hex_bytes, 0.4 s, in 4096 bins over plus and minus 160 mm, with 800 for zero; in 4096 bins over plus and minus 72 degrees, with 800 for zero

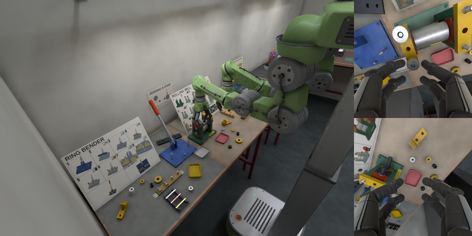R 268 640 983, -4 99 -15, 97 0 -26, 36, tips 18 -26 146, 18 26 147, -18 26 147, -18 -26 146. L 112 677 887, 7 99 -14, 91 0 42, 30, tips 19 23 147, 18 -23 147, -18 -22 146, -18 23 146. Base. Camera 841, -4 58 82, 100 7 0

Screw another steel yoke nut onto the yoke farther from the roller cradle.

800800800800800800B618008008008008008008008008008008008008458A07F872F8032D1C33800800800800800800800800800800800800800800800
